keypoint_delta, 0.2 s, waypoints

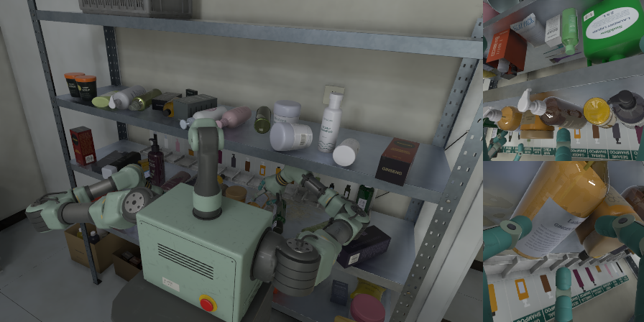R 124 692 1076, -45 80 40, -80 -56 22, 67, tips 0 -42 147, 36 21 147, -36 21 147. L -273 740 1007, 43 85 31, -85 27 45, 142, tips 0 82 147, 71 -41 147, -71 -41 147. Base. Camera 1766, 2 44 90, 100 -5 0

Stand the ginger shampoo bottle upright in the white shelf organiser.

R483505505537523470481497501t500480500i517510500m483510500 L500500500 B500500500
